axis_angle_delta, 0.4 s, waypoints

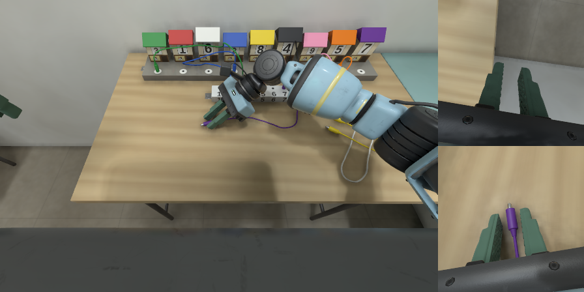R 540 25 15, -25 72 -64, 95 32 0, 24. L 435 391 183, 8 0 -100, 8 100 0, 20. Base. Head 0 60. Camera 213 0 440, 50 0 -87, 0 -100 0

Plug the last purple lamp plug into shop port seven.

right position: 0.0 0.0 0.0; rotation: -0.35 0.19 -0.91 0.5; gripper: 0.0
left position: 0.0 0.0 -0.1; rotation: -0.11 0.66 -0.74 0.4
base: 0.0 0.0 0.0
head: -0.2 0.0
